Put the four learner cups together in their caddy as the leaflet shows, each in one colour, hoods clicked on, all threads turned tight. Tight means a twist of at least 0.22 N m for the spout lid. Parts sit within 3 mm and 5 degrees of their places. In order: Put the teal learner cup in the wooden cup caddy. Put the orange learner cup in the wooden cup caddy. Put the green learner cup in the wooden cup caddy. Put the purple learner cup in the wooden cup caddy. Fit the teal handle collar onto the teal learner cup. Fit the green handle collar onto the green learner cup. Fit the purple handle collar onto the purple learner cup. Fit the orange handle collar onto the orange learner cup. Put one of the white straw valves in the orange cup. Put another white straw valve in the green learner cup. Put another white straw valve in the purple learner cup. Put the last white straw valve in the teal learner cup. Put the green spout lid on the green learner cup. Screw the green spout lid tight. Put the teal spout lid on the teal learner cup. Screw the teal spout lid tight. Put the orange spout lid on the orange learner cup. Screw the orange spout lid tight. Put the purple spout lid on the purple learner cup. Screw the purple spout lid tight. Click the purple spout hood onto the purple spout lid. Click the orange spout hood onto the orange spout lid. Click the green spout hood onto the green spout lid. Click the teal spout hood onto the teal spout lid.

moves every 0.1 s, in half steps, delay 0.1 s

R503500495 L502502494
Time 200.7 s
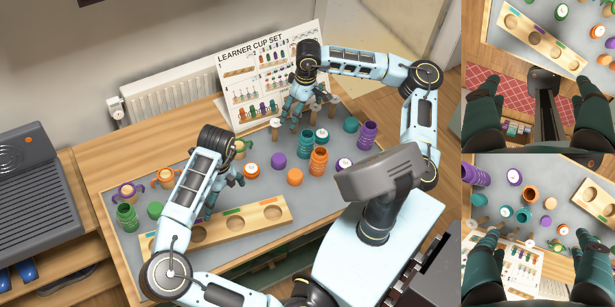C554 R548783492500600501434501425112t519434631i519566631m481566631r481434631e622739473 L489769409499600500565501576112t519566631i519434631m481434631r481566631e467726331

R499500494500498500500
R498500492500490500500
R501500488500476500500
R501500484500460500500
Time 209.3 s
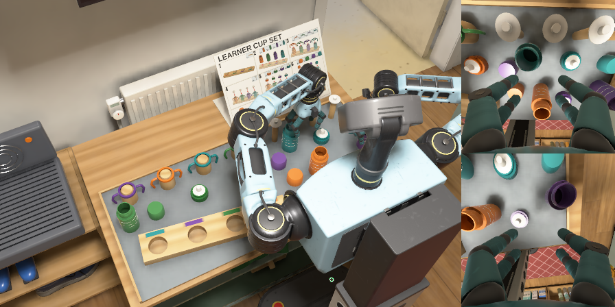C554 R605812491500600500595500531060t519462631i519538631m481538631r481463631e678752471 L552816505500600500589500546059t519538631i519462631m481462631r481538631e507750444

L450500532
L462500525
L477498513
hold
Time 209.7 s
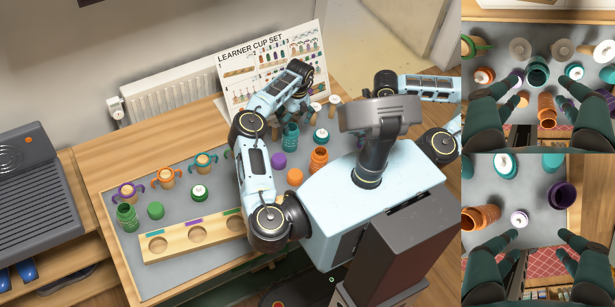C554 R605812491500600500595500531060t519462631i519538631m481538631r481463631e678752471 L545816510500600500589500546059t519538631i519462631m481462631r481538631e507751444

hold
hold
hold
L498520499t500497500i500505500m500505500r500495500
L498542499t500489499i500516498m500516498r500484498
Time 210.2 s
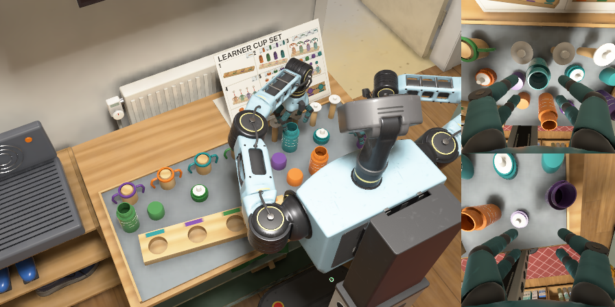C554 R605812491500600500595500531060t519462631i519538631m481538631r481463631e678752471 L545817510500600500589500546059t519538631i519463631m481463631r481537631e507751444

L499566497t500495499i500507499m500507499r500493499
L499576497t500500501i500498500m500498500r500501500
L499570497t500504501
L499556497
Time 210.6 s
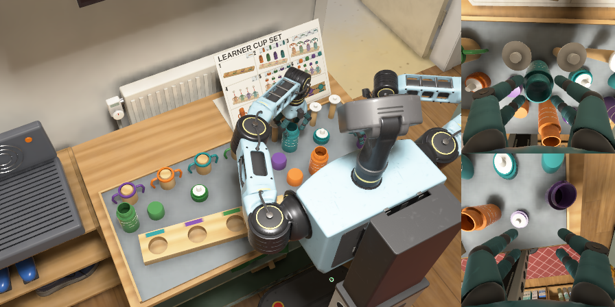C554 R605812491500600500595500531060t519462631i519538631m481538631r481463631e678752471 L545827511500600500589500546048t519533631i519469631m481469631r481531631e508756444

L499534497i500498500m500498500r500503500
hold
hold
hold
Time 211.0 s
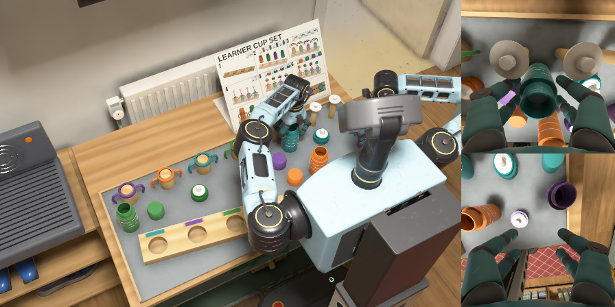C554 R605812491500600500595500531060t519462631i519538631m481538631r481463631e678752471 L545833511500600500589500546053t519535631i519466631m481466631r481534631e510760444

hold
Lt500488499i500512500m500512500r500488500
hold
Lt500489500i500512500m500512500r500488500
Lt500498499i500505499m500506499r500495499
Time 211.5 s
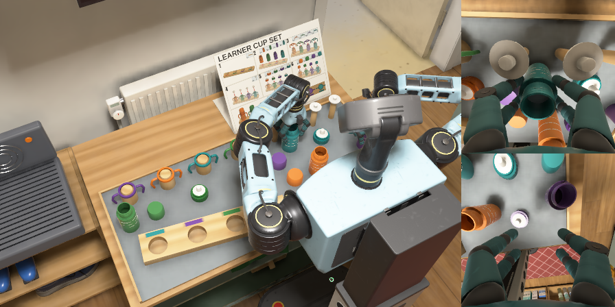C554 R605812491500600500595500531060t519462631i519538631m481538631r481463631e678752471 L545833511500600500589500546041t519528631i519471632m481471632r481529632e510760444

Lt500492498i500515496m500515496r500486496
Lt500486495i500524492m500525492r500477492
L499490497t500485495i500524492m500524491r500476492
L499472497i500523492
L498444496
L498416496m500523492
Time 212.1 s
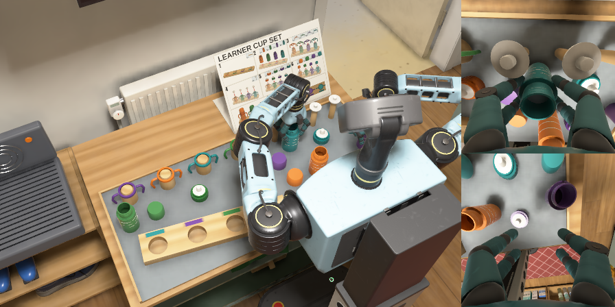C554 R605812491500600500595500531060t519462631i519538631m481538631r481463631e678752471 L545832511500600500589500546038t519527630i519473631m481472631r481528631e510759444

R489500495 L498392496
R471502493 L498378496
R443504488 L490382486
R415508484e426470575 L471400468500502500500
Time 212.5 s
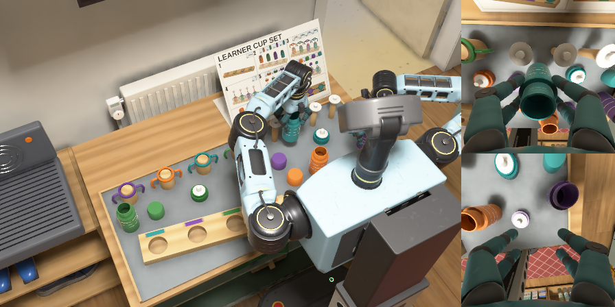C554 R602812491500600500595500531060t519462631i519538631m481538631r481463631e675751475 L545813510500600501589500546038t519527630i519473631m481472631r481528631e505748444

R392510478e399462586 L446428447
R375512474 L422458426e394458458
R377512476 L405484412497504501500
R386510477 L399500403497504501500
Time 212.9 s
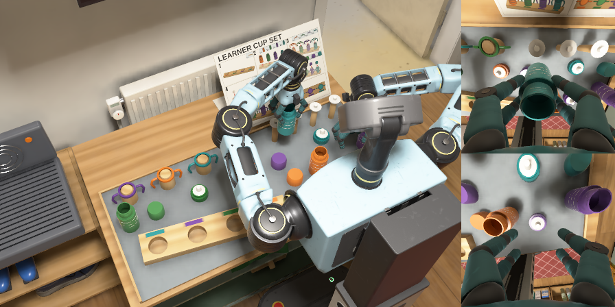C554 R587814488501600500595499531060t519462631i519538631m481538631r481463631e661746487 L537802504500600501589499545038t519527630i519473631m481472631r481528631e494742440

R407508481 L400512402497504501500
R431506485 L401518403497504501500
R455504489 L401522403497504501500
R476502493 L400524402497504501500
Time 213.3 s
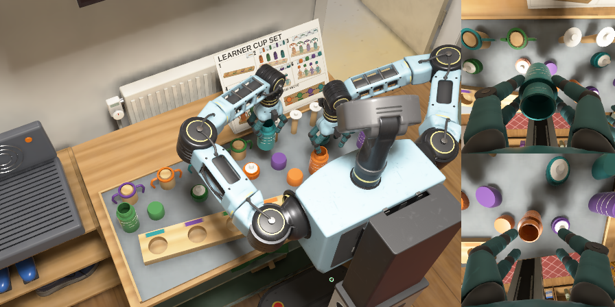C554 R570816485501600500595499531060t519462631i519538631m481538631r481463631e643743495 L520803488500600502590500543038t519527630i519473631m481472631r481528631e474739427

L399524403497504501500
L400524405497504501500e431510394
L400524405497506501500e440512388
L400524405e447518381
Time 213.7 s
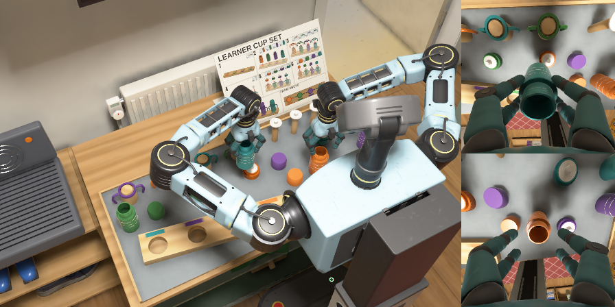C554 R567816484500600500595500531060t519462631i519538631m481538631r481463631e640743496 L501807470500600502591500540038t519527630i519473631m481472631r481528631e457741404

L400524405497506501500e457522377
L401524403e468524375
L401524403497506501500e479526373
L401524403
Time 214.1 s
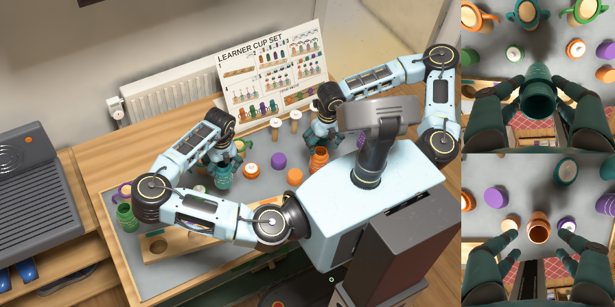C554 R567816484500600500595500531060t519462631i519538631m481538631r481463631e640743496 L486811456500600501593500538038t519527630i519473631m481472631r481528631e451744388

L400524405497506501500
L400524405
L400524405499504502500
L400524405499504502500
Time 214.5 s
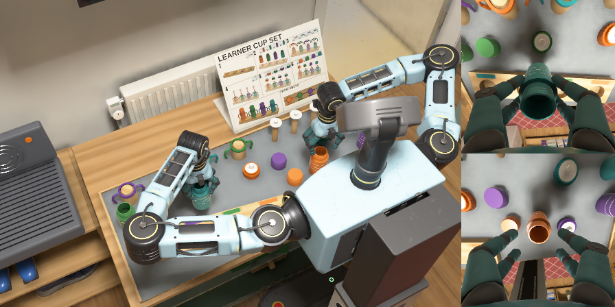C554 R567816484500600500595500531060t519462631i519538631m481538631r481463631e640744496 L467815438500600501594499535038t519527630i519473631m481472631r481528631e451751361

L403524404499506502500
L405524405
L409522413497504501500
L420518422
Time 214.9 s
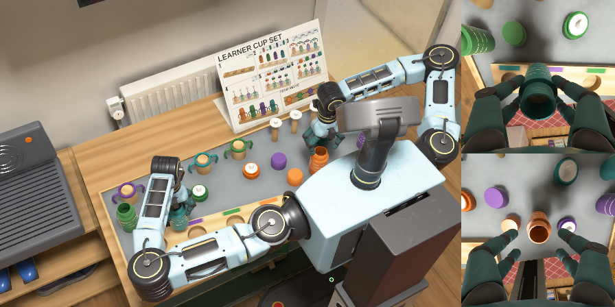C554 R566816484500600500595500531060t519462631i519538631m481538631r481463631e640744496 L450820423500600501595499532038t519527630i519473631m481472631r481528631e457756345

L434514437499504502500
L451510451t499487497i501523492m501523492r501476492
L469508467e512510486
L485502483
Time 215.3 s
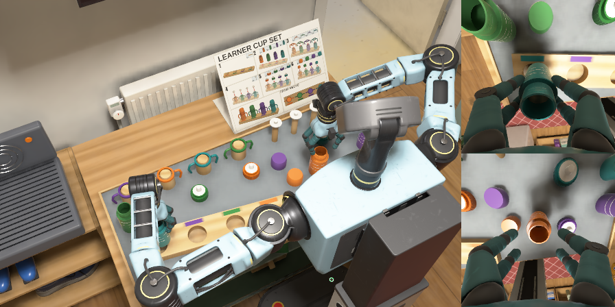C554 R566816484500600500595500531060t519462631i519538631m481538631r481463631e640744496 L439822412500600501595499530038t519527630i519473631m481472631r481528631e461757339

L496500492
L499498497499500502500
hold
L503498499
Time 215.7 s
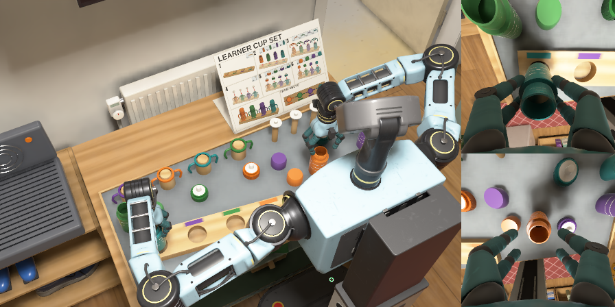C554 R566816484500600500595500531060t519462631i519538631m481538631r481463631e640743496 L437823411500600501595500530038t519527630i519473631m481472631r481528631e461758338

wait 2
R504500501 L504498501
hold
L504498501
hold
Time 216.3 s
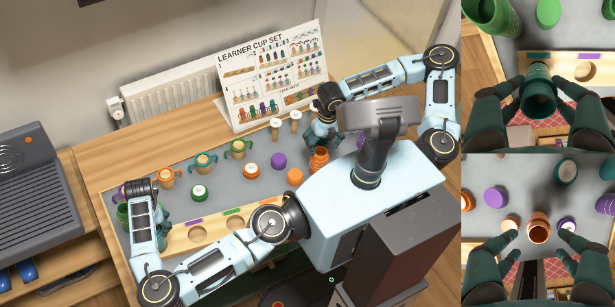C554 R567816485500600500595500531060t519462631i519538631m481538631r481463631e640743496 L438823411500600501595500530038t519527630i519473631m481472631r481528631e461758338

hold
R504520498 L504512498
R504542498 L506526499
R503566499 L504536501
R503574499 L503536499500500500500
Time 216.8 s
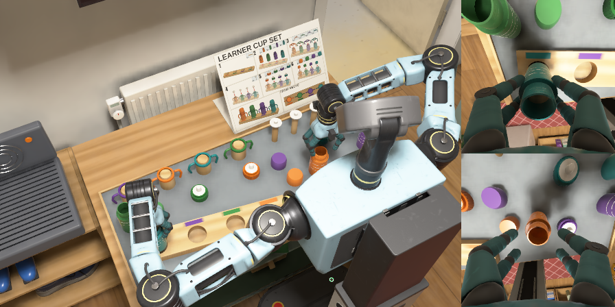C554 R567820484501600500595500531060t519462631i519538631m481538631r481463631e639746497 L438826411500600500595500530038t519527631i519473631m481472631r481528631e461758339

R503570499 L501534498
R504558498 L502530497
R503536499 L503520499
R503516499
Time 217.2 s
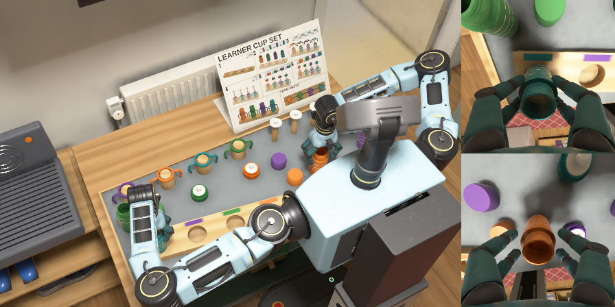C554 R567832485501600500595499531060t519462631i519538631m481538631r481463631e637751498 L438832411500600500595500530038t519527631i519473631m481472631r481528631e460757340

hold
hold
Rt500506500i500494500m500494500r500506500 Lt500490498i501517495m501518495r501482495
Rt500512500i500488500m500488500r500512500 Lt500497500i500506499m500506499r500494499
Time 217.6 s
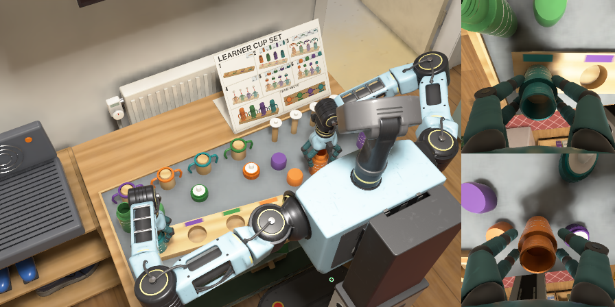C554 R567833485500600500595500531058t519463631i519537631m481537631r481463631e637751498 L438832411500600500595500530038t519527630i519472631m481472631r481528631e460757340

Rt500512500i500488500m500488500r500512500 Lt500501500i500499500m500499500r500501500
Rt500512500i500488500m500488500r500512500 Lt500503500i500497500m500497500r500503500
Rt500502500i500495499m500495499r500505499 Lt500505500i500495500m500495500r500505500
Rt500508498i500485496m500486496r500514496 Lt500510500i500490500m500491500r500510500
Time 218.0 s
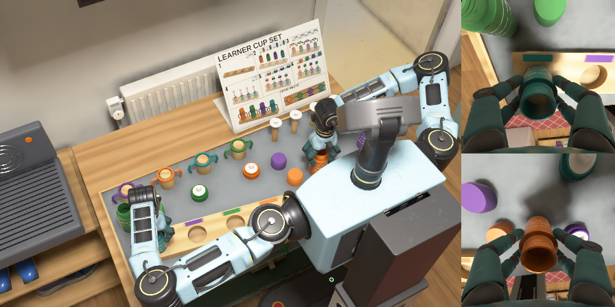C554 R567833485500600500595500531041t519472631i519530632m481529632r481471632e637751498 L438832411500600500595500530044t519530631i519470631m481469631r481531631e460757340

Rt500514495i500476492m500476492r500523492 Lm500491500r500508500
Rt500516495i500475492m500476492r500524492 Lt500505500i500495500m500495500r500505500
Lm500499500r500501500
Rt500514496
R503496499 L501496498
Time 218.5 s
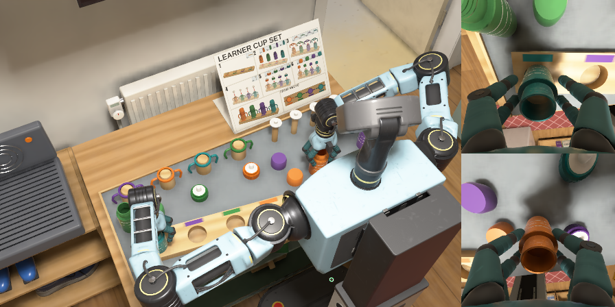C554 R567833485500600500595500531039t519473630i519528631m481528631r481472631e637751498 L438832411500600500595500530060t519538631i519462631m481462631r481538631e460757340

R501482498 L503482499
R499464494 L503462499
R484446480 L498436503
R471436461 L488420511
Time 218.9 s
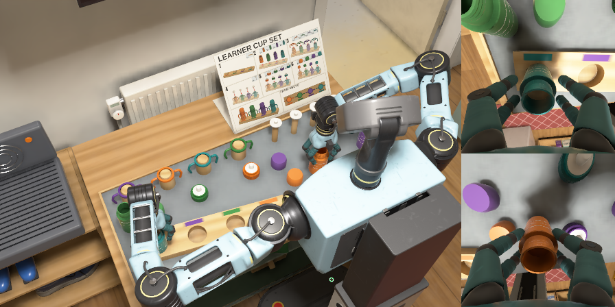C554 R567829484500600500595500531039t519473630i519528631m481528631r481472631e638750497 L438829411500600500595500530060t519538631i519462631m481462631r481538631e460757340

R447442438 L464422529
R431456420500500500500e411476508 L441438549
R420472408e391482504 L421462568
R416482403e378492496 L414482575
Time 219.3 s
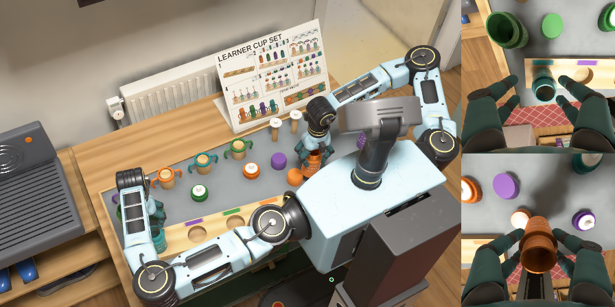C554 R555820472500600501595500531039t519473630i519528631m481528631r481472631e624745499 L429816418500600500595499530060t519538631i519462631m481462631r481538631e456755347

R416492398e378496488 L419494571
R416496398e377502478 L430500562
R418500400 L447502547
R420504403 L461502534
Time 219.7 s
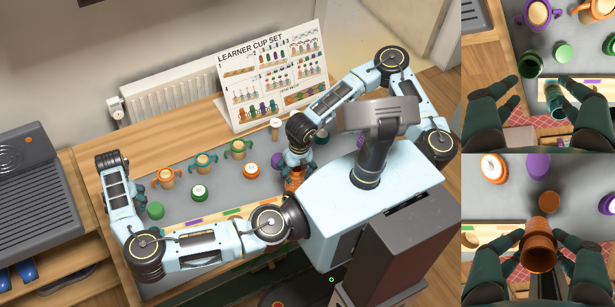C554 R541819455501600501595499531039t519473630i519528631m481528631r481472631e602745495 L416816429501600500595499530060t519538631i519462631m481462631r481538631e451752362

R430508415 L478500519
R441512427
R457516445
R472518462
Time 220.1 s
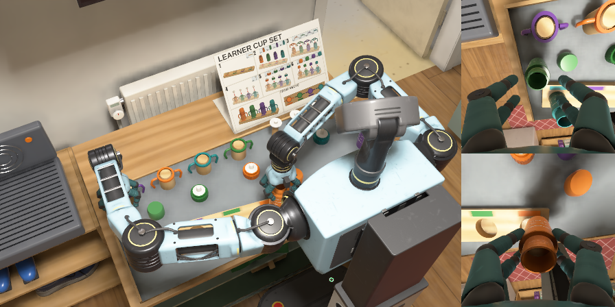C554 R529821442501600500595499531039t519473630i519528631m481528631r481472631e587747488 L413816432500600500595500530060t519538631i519462631m481462631r481538631e450751365

R486514481
hold
hold
hold
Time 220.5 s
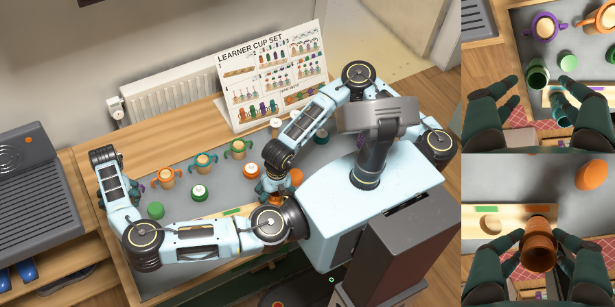C554 R527823439500600500595500531039t519473630i519528631m481528631r481472631e584749487 L413816432500600500595500530060t519538631i519462631m481462631r481538631e450751365

R502514497501500503500 L501520498
R502528497 L501542498
R502538497 L501564498
R503538499 L503574499e495508518
R503536499 L503568499500500500500e497508519
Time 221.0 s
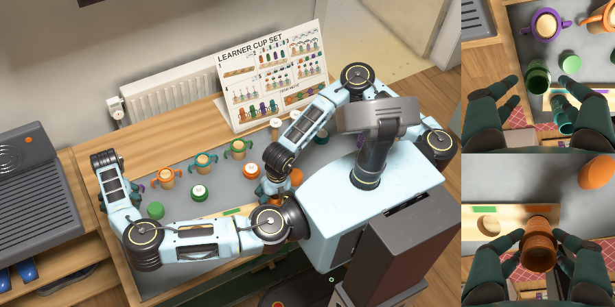C554 R527826439500600500595500531039t519473630i519528631m481528631r481472631e584750486 L413822432500600500595500530060t519538631i519462631m481462631r481538631e450752366

R503532499 L503554499e498506518
R503522499 L503532499e498504511
hold
hold
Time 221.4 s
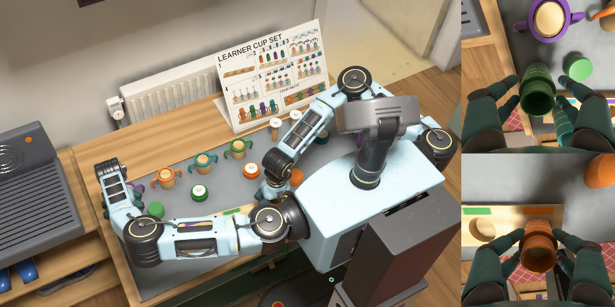C554 R527832439499600500595500531039t519473630i519528631m481527631r481472631e583753486 L413833432500600500595500530060t519538631i519462631m481462631r481538631e450753369

hold
L503498499
hold
Rt499507498i501488497m501488497r501512497 Lt500488500i500512500m500512500r500488500
Rt500501500i500501500m500501500r500501500
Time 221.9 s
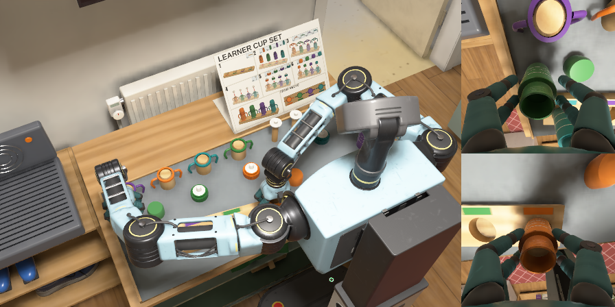C554 R527832439499600500595500531039t519473630i519528631m481527631r481472631e583753486 L413833432500600500595500530060t519538631i519462631m481462631r481538631e450753369

Rt500498500i500502500m500502500r500498500 Lt500488500i500512500m500512500r500488500
Rt500496500i500504500m500504500r500496500 Lt500499500i500501500m500501500r500499500
Rt500491500i500509500m500509500r500491500 Lt500495499i500509498m500509498r500492498
Rt500490500i500509500m500509500r500490500 Lt500489497i500519495m500519495r500482495
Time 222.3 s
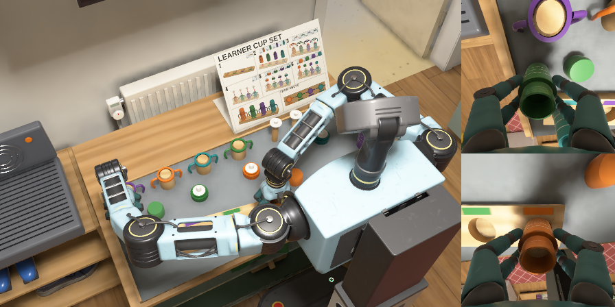C554 R527833439499600500595500531049t519468630i519532631m481532631r481468631e583753486 L413833432500600500595500530042t519528631i519470631m481470631r481529631e450753369

R503500499t500493500i500506500m500506500r500493500 Lt500484495i500525492m500525492r500476492
Rt499498500r500497500
R503490499 L504488498
R503472499r500501500 L507470500t499486496r500478493
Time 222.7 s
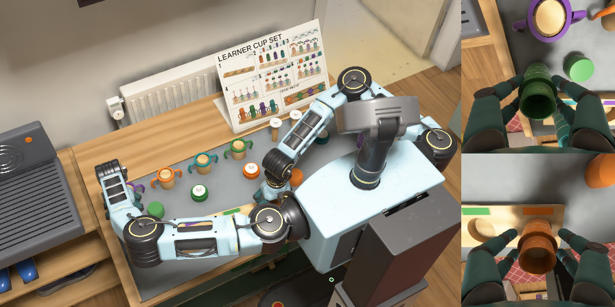C554 R527833439499600500595500531061t519461630i519538631m481537631r481461631e583753486 L413833432500600500595500530039t519527630i519472631m481472631r481527631e450753369

R506446502 L525450502
R511422505 L550434507
R530416520 L580430510
R557424538 L605434515
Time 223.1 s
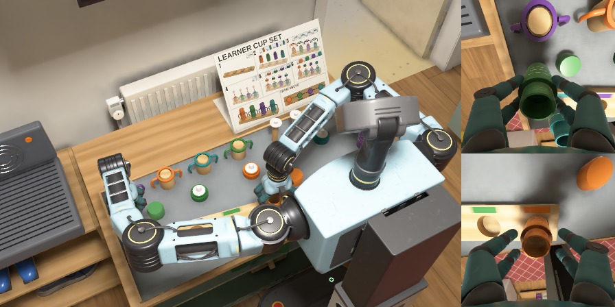C554 R529821440499600500595501531061t518462631i519538631m481538631r481462631e586748488 L420823433500600501595500530039t519527630i519472631m481472631r481527631e451752364

R584444558 L623444517
R600464574 L634452519
R610482580499502497500 L638460520
R613492583 L639464518
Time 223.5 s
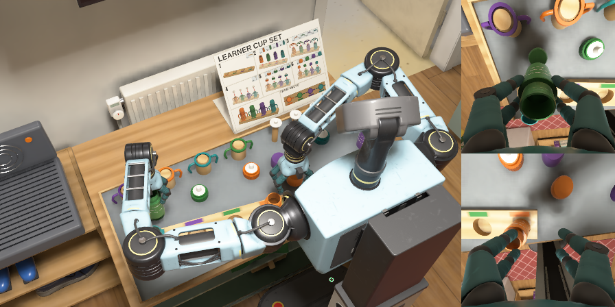C554 R542814450498600500595502531061t518462631i519538631m481538631r481462631e599744494 L438816436499600501595501530039t519527630i519472631m481472631r481527631e451751361

R614500581 L639468518
R614502581 L639468518e496480531
R614504581 L639470518
R615504584 L639468518
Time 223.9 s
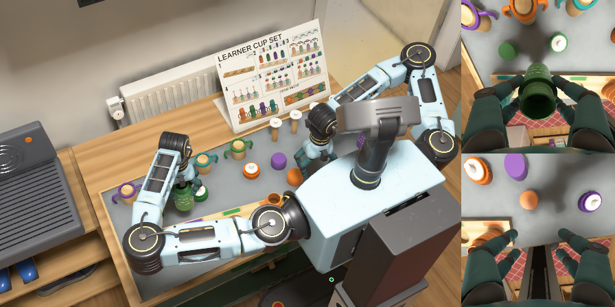C554 R563814466499600500595501530061t518462631i519538631m481538631r481462631e632744498 L464809440499600501595501530039t519527630i519472631m481472631r481527631e451749365

R615504584e649510460 L639470518
R616504582e642514446 L639468518
R614504581e633518435 L639470518
R614504581e625526425 L639470518
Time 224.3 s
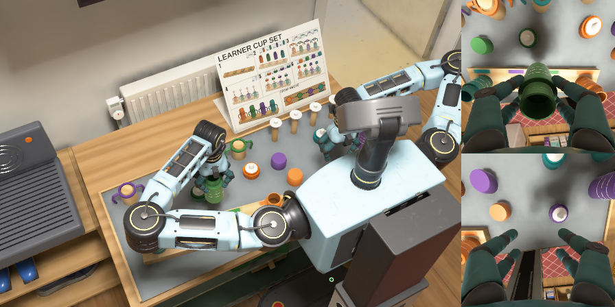C554 R582814480499600500595501530060t518462631i519538631m481538631r481462631e658746489 L488804443499600500595501530039t519527630i519472631m481472631r481527631e450744377

R613504583e608530421 L639470518
R614504581e593530418 L639470518
R614504581 L638472517
R614506581 L638476517499502497500
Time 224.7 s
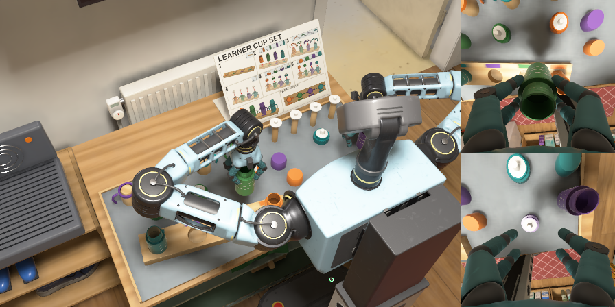C554 R599815493499600500595501530060t518462631i519538631m481538631r481462631e672750479 L508800447499600500595501530039t519527630i519472631m481472631r481527631e453738391

R613504583 L629482516
R615504584 L615492514
R614504581 L592504511
R614504581 L565514507
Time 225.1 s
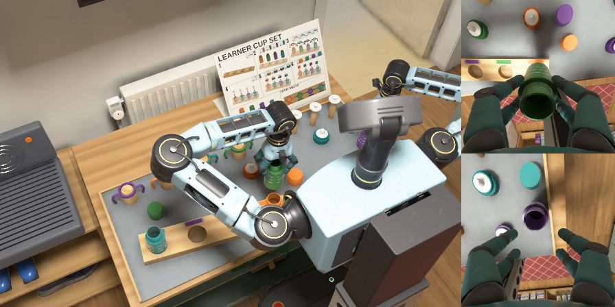C554 R620816509499600500595501530061t518462631i519538631m481538631r481462631e683755465 L531797450499600500596501529039t519527630i519472631m481472631r481527631e465732414

R613504580 L537516503
R611502579 L517512499
R601502575
R591502565
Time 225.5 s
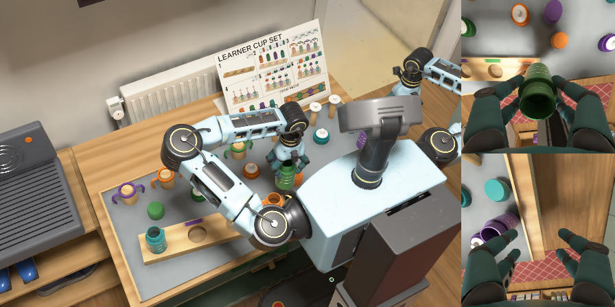C554 R639816523499600499595501530060t518462631i519538631m481538631r481462631e684755461 L536800451500600500596500530039t519527630i519472631m481472631r481527631e468733418

R575502553
R557500541
R538500526
hold
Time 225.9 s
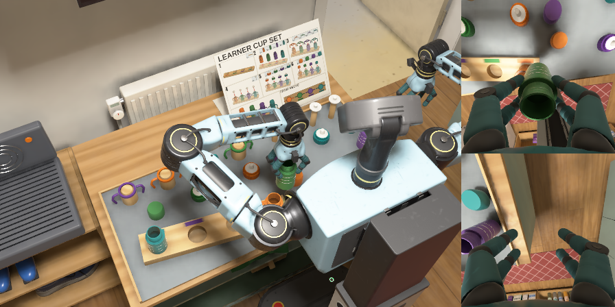C554 R650817531499600500595501530061t518462631i519538631m481538631r481462631e684755462 L536800451500600500596500529039t519527630i519472631m481472631r481527631e467733418

hold
hold
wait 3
L498500496
R497498498 L496500495
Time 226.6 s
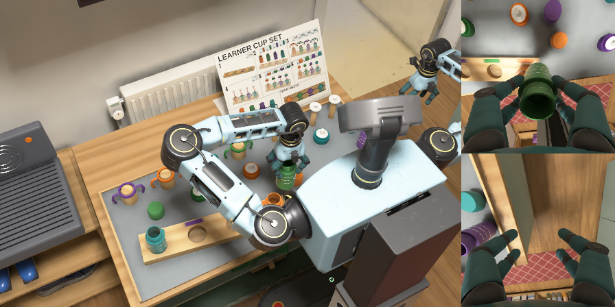C554 R651817532500600500595500530061t518462631i519538631m481538631r481462631e684755462 L536800451500600500596500530039t519527630i519472631m481472631r481527631e467733418

hold
hold
R498498496
hold
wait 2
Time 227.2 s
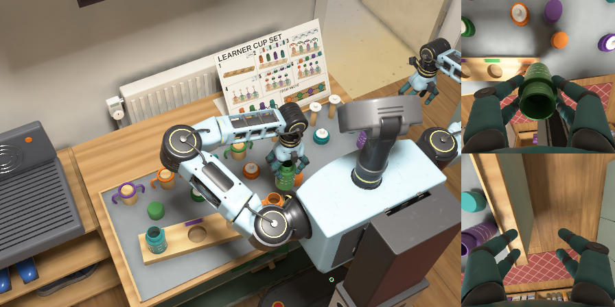C554 R650817531500600500595500530061t518462631i519538631m481538631r481462631e684755463 L535800450500600500596500530039t519527630i519472631m481472631r481527631e467733418

B500507500
B500520500
B499536500
B499548500
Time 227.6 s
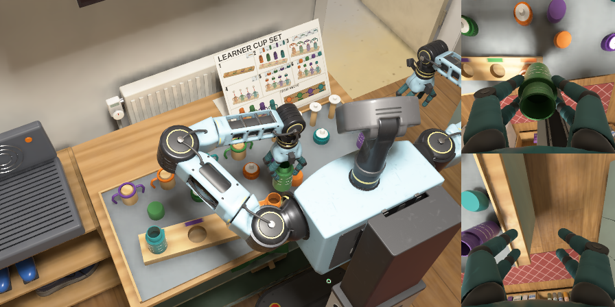C554 R646818529499600500595501530060t518462631i519538631m481538631r481462631e681755461 L532800448500600500596500529039t519527630i519472631m481472631r481527631e464733416

B499555500
B499557500
B498555500
B499548500
